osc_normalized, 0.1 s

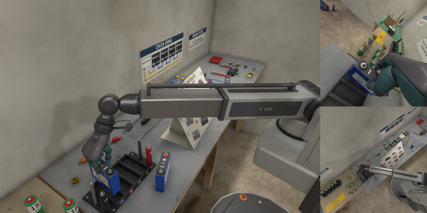R 464 665 171, 2 -11 -99, -22 97 -11, 10, tips 15 27 122, 14 72 123, 7 32 70, -8 29 64, -17 31 56. Base. Camera -45 864 762, 61 -57 -55, -69 -72 0

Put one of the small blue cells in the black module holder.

[-0.003, 0.001, -0.040, 0.000, 0.000, 0.000, 1.00, 0.000, 0.000, 0.000, 0.000, 0.000, 0.000, 0.000, 0.000, 0.000, 0.000, 0.000, 0.000, 0.000, 0.000, 0.000, 0.000, 0.000, 0.000]
